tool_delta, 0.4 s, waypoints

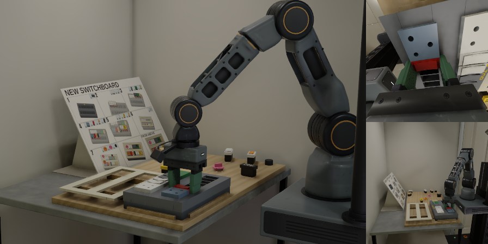R 9 431 1467, 0 100 0, -87 0 50, 48. Base. Camera 504, 0 18 98, 100 -1 0

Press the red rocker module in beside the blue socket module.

R500500499500500500515 B500500500
